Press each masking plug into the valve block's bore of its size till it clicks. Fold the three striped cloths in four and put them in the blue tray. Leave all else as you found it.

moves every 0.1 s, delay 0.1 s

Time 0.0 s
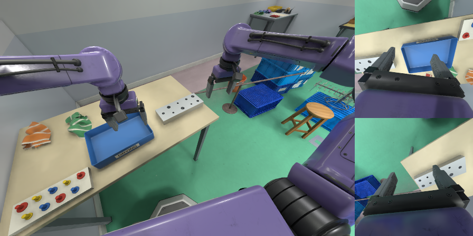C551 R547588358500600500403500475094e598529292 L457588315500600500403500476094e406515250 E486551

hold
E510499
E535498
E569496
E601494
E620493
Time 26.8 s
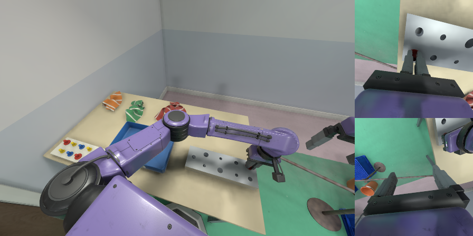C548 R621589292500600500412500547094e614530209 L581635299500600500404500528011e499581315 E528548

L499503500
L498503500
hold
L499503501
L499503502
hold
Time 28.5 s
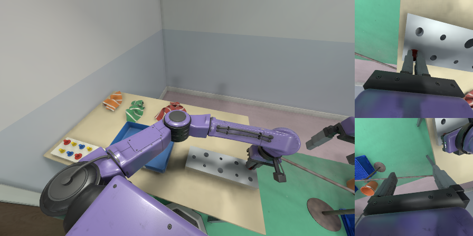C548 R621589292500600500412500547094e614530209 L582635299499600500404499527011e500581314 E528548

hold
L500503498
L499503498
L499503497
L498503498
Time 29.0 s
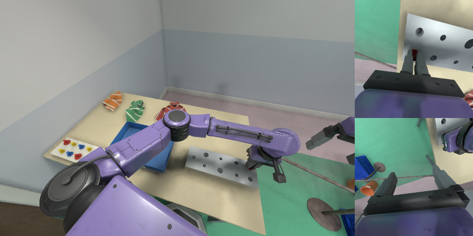C548 R621589292500600500412500547094e614530208 L581635298500600500404500527011e499580315 E528548

L498503499
L497503500
hold
L497503501
L498503502
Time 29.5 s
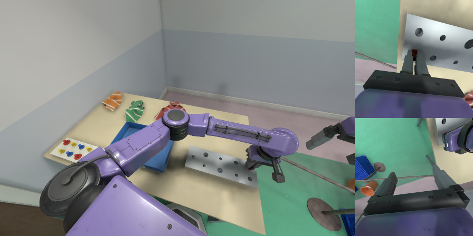C548 R621589292500600500412500547094e614530209 L581635299501600500404501527011e498580316 E528548

hold
L498503503
L499503504
L499503505
L500503505
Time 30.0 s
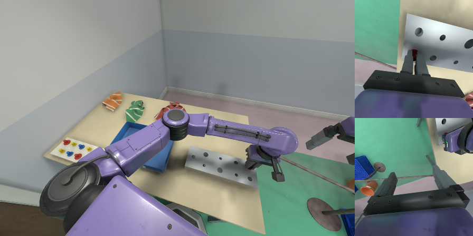C548 R621589292500600500412500547094e614530209 L581635299500600499404501527011e498581316 E528548

L501504505
L501503505
L502503505
L503504505
L504504505
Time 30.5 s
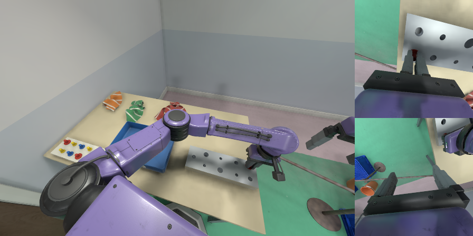C548 R621589292500600500412500547094e614530209 L581635299500600499404500528011e499580315 E528548

L504503505
L503503504
L501504502
L500504501501499499500
L498503500
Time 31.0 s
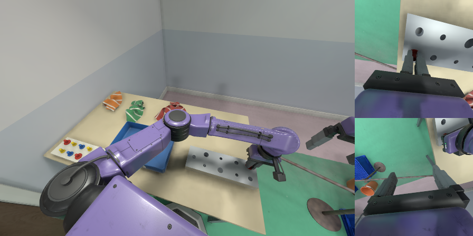C548 R621589292500600500412500547094e614530209 L582635299500600500404500527011e499580315 E528548

L498503499
L497504499
hold
L498503499
L499503499
hold
L498503498
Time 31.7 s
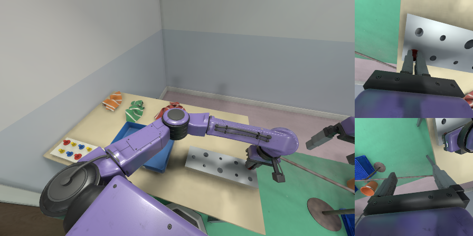C548 R621589292500600500412500547094e614530209 L581635299501600500404501526011e498580315 E528548

L498504497
hold
L498503496
L497503495499500501500
L496503494
L495503493
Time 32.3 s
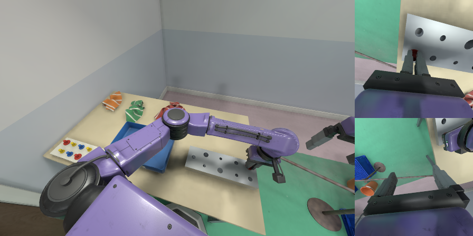C548 R621589292500600500412500547094e614530208 L581635298501600501404501526011e498579315 E528548

L497503496499500501500
L499504498500500500500
L500504500
L501505500501500499500
L501506500501500499500
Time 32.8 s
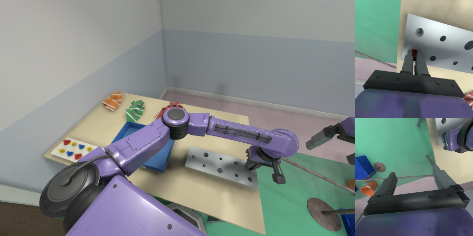C548 R621589292500600500412500547094e614530209 L581635298501600501403501526011e498579316 E528548

hold
L500507500
L500508500
L500509501
L500510500
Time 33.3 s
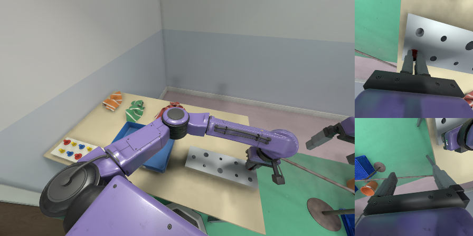C548 R621589292500600500412500547094e614530209 L581635298502600502403502526011e498579316 E528548

L500510500500500500500
L500511501500500501500
L500513501
L501501501500500500500
hold
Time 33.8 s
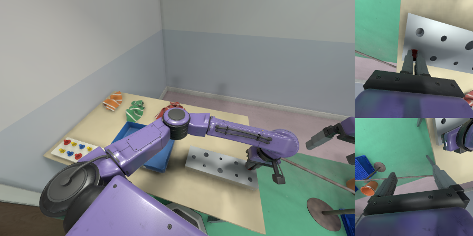C548 R621589292500600500412500547094e614530209 L581635299502600502403501526011e499579316 E528548

hold
hold
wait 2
L501500501
hold
L501499501
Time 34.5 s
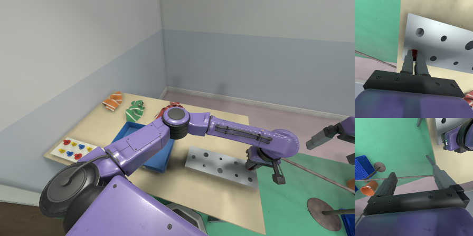C548 R621589292500600500412500547094e614530209 L581635298501600502403501526011e498578316 E528548

hold
hold
hold
hold
hold
L501498501
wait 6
L500500500500500500500
hold
hold
hold
L500500500500500500515
hold
hold
hold
